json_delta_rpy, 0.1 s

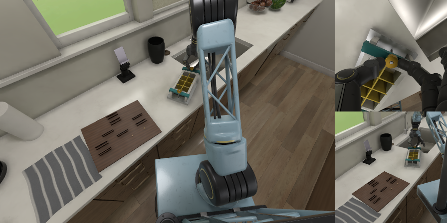R 821 -72 1019, 0 1 -100, -8 -100 -1, 24, tips 0 -24 175, 30 100 174, 0 24 178, -30 101 173. Camera 10 195 1675, 55 -6 -83, -11 -99 0

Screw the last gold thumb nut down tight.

{"arm": {"position": {"x": -0.2, "y": 0.0, "z": -0.5}, "rotation": {"roll": 0.1, "pitch": 0.3, "yaw": -10.2}, "grip": 0.06}}
